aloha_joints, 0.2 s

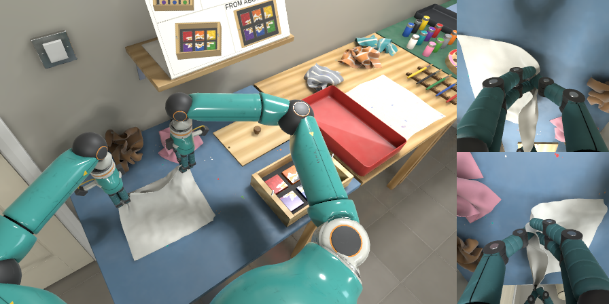R joints 131 55 -79 87 106 -92 -118, 558 -85 101, 1 5 -100, -100 0 -1, 0, tips 0 -5 147, 12 4 147, -12 7 147. L joints 130 60 -81 91 -73 90 59, 556 118 91, 0 -6 -100, 100 -1 0, 0, tips 0 4 144, 12 -4 146, -12 -4 146. Torso joints 312. Base. Camera 33 137 862, 50 -38 -78, -56 -82 3
[2.277, 1.051, -1.413, 1.584, -1.279, 1.569, 1.034, 0.00, 0.000, 0.004, 0.144, 0.012, -0.004, 0.146, -0.012, -0.004, 0.146, 2.292, 0.958, -1.380, 1.525, 1.850, -1.606, -2.059, 0.00, 0.000, -0.005, 0.147, 0.012, 0.004, 0.147, -0.012, 0.007, 0.147, 0.312, 0.000, 0.000, 0.000]

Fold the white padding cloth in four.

[2.290, 1.041, -1.451, 1.558, -1.267, 1.550, 1.013, 0.00, 0.000, -0.017, 0.131, 0.012, 0.014, 0.137, -0.012, 0.013, 0.138, 2.282, 0.950, -1.383, 1.504, 1.841, -1.599, -2.073, 0.00, 0.000, 0.022, 0.130, 0.012, -0.016, 0.136, -0.012, -0.015, 0.136, 0.311, 0.000, 0.000, 0.000]
